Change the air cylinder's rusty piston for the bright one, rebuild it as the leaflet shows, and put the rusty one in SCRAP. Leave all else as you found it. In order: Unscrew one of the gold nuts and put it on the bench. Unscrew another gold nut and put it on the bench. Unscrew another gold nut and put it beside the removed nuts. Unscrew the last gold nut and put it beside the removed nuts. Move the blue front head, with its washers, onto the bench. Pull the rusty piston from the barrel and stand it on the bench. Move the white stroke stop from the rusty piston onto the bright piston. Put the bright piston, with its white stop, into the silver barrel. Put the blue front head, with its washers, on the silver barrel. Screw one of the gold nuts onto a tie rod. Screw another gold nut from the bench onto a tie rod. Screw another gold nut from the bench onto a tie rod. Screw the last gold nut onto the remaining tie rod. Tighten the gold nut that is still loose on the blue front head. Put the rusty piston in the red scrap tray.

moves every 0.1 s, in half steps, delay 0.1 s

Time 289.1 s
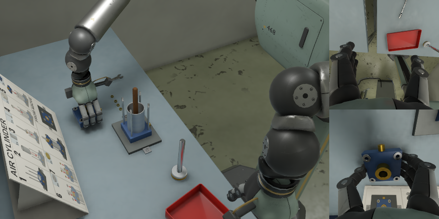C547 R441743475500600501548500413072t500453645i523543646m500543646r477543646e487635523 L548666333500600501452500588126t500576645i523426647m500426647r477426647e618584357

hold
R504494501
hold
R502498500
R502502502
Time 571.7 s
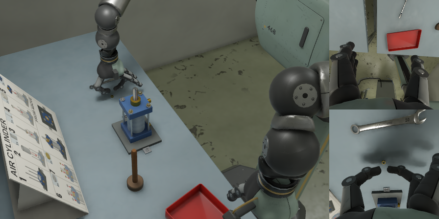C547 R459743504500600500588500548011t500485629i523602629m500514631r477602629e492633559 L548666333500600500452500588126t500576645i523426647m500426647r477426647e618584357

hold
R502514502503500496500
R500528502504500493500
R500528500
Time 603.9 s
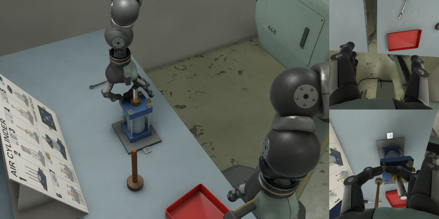C547 R473711463500600500589501546004t500488629i523593637m500510631r477588640e490615531 L548666333500600501452500588126t500576645i523426647m500426647r477426647e618584357

R502500502500394500500m500501500
R502500502500390500500
R502500502500390500500
R502498502500392500500e507478487
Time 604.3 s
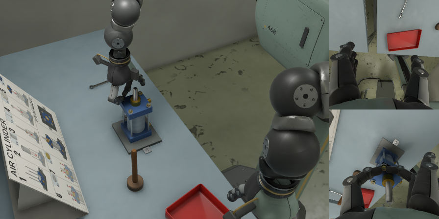C547 R473711463500600500535500594007t500487629i523592638m500512631r477589639e491611529 L548666333500600501452500588126t500576645i523426647m500426647r477426647e618584357

R502498502498392500500e504488493
R502498502498400502500i500503498r500502499e500500498
R504500503500438502500i500504497r500504498
R502498502500478500500
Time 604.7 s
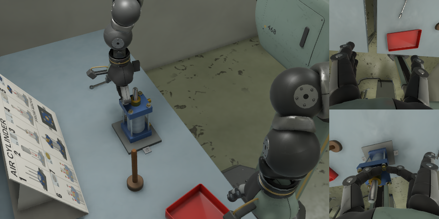C547 R473711463500600500456500590008t500486629i523592638m500512631r477590638e492608529 L548666333500600501452500588126t500576645i523426647m500426647r477426647e618584357

hold
hold
Rt500502500i500507494m500498500r500509492
Rt500505500m500495500
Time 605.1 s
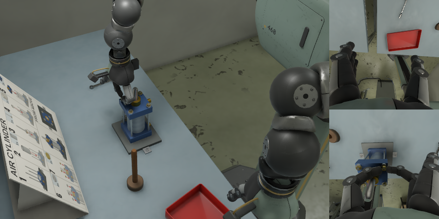C547 R473711463500600500448500585008t500486629i523596635m500512631r477593637e492608529 L548666333500600501452500588126t500576645i523426647m500426647r477426647e618584357

Rr500508494
Rt500501499m500498498r500503498
R502500502500506500500t500502498i500499501m500494496r500498502
R502502502500538500500i500497503r500496504
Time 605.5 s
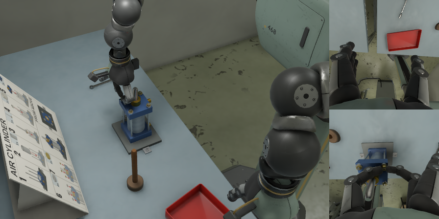C547 R473711463500600500448500585005t500488630i523602630m500511632r477603628e492608529 L548666333500600501452500588126t500576645i523426647m500426647r477426647e618584357

R502500502500570500500t500504498i500496503m500493497r500497503
R502500502500584500500i500496503r500498501
R502500502500588500500t500505497i500496503m500492496r500497502
R502500502500590500500i500494505m500491495r500498502
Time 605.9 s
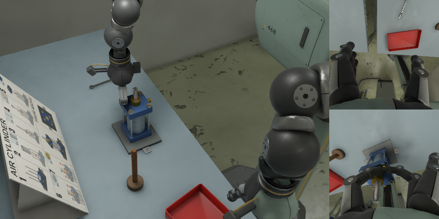C547 R473711463500600500489500599005t500488629i523598633m500511631r477597634e491611530 L548666333500600501452500588126t500576645i523426647m500426647r477426647e618584357

R502500502500588500500t500506497i500493505r500499500
R502500502500586500500m500490494e496514497
R502500502500586500500t500507496i500497502m500489494r500498501
R502500502500588498500i500496503m500488494r500493504e499500494
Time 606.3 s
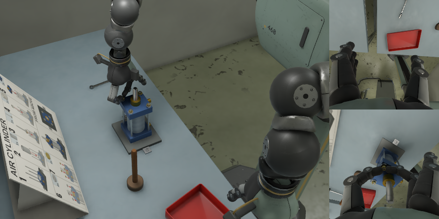C547 R473711463500600500554500584005t500488629i523591639m500511631r477593637e490615531 L548666333500600501452500588126t500576645i523426647m500426647r477426647e618584357

R502500502500582498500i500495503m500487493
R502500502500550500500t500508495i500496502r500493504e499502494
Rm500487492r500493504
R502500502500502500500i500497502r500493504
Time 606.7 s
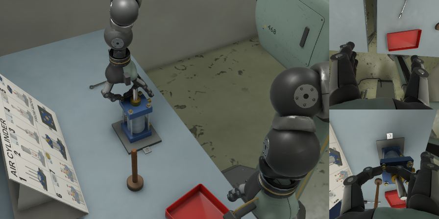C547 R473711463500600500590500543005t500488629i523586642m500511631r477586641e489615531 L548666333500600501452500588126t500576645i523426647m500426647r477426647e618584357

Ri500495503r500494503
Rt500506496i500496502m500490494r500497501
R502500502500498500500t500502499i500501499m500496498r500501499
R502500502500490500500t500499500i500504498m500501500r500504498
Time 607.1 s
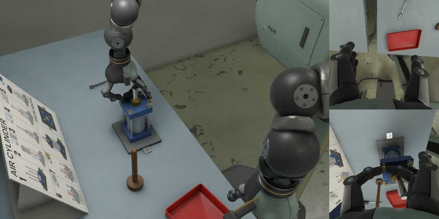C547 R473711463500600500591500542005t500488629i523582644m500511631r477579644e490615531 L548666333500600501452500588126t500576645i523426647m500426647r477426647e618584357

R502500502500456500500
R502500502500420500500t500499500
R502500502500406502500t500499500m500501500e506480489
R502498500498404502500t500499500
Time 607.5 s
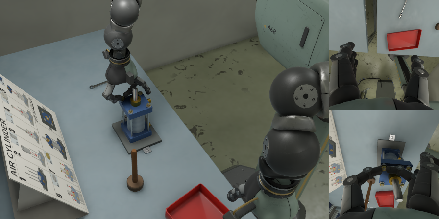C547 R473711463500600500572499569007t500487629i523586642m500512631r477583643e490614530 L548666333500600501452500588126t500576645i523426647m500426647r477426647e618584357

R504498501498402500500
R502498502500404500500
R502498502500404500500
R502498502500410500500e501496494
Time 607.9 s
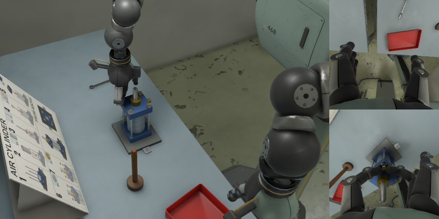C547 R473712463500600500507500600008t500486629i523586642m500512631r477583643e491609529 L548666333500600500452500588126t500576645i523426647m500426647r477426647e618584357

R502500502500444500500i500504497r500506497
R502500502500482500500i500509494r500512493
Ri500513491r500513491
Ri500510492r500512491
